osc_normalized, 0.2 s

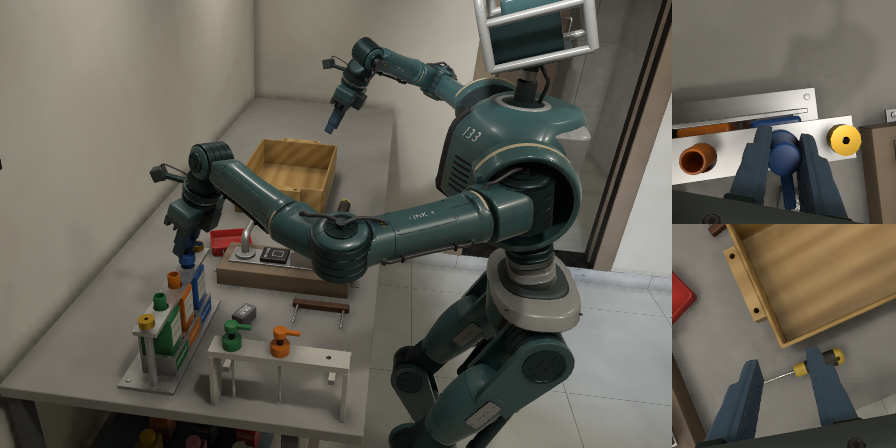R 418 -334 274, 37 -8 -93, -21 -98 0, 35. L 642 167 176, 34 -12 -93, -34 -94 0, 20. Base. Camera 279 1076 748, 7 -88 -47, -99 -11 6

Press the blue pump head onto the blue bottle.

[0.000, 0.000, 0.000, 0.000, 0.000, 0.000, 0.36, 0.002, 0.002, 0.005, 0.000, 0.000, 0.000, 0.99, 0.000, 0.000, 0.000]
